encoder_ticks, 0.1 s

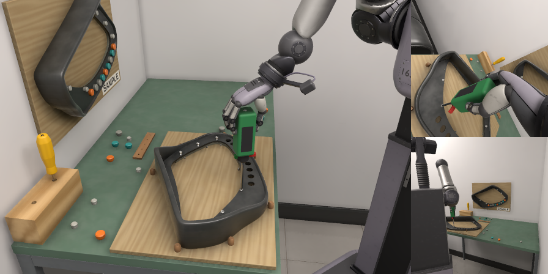R joints 153 -10 1 129 42 15 -18, 464 -162 205, 2 -5 -100, 94 -33 4, 36, tips 13 16 104, 17 64 105, 3 65 105, -10 65 102. Torso joints 806. Base. Camera 904 401 583, -45 -75 -49, -85 52 -1
3790,1937,2060,3518,2529,2219,1841,36,13,16,104,17,64,105,3,65,105,-10,65,102,806,0,0,2048

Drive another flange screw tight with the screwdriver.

3781,1941,2061,3517,2526,2223,1842,22,14,40,97,17,51,102,3,57,103,-11,62,101,806,0,0,2048
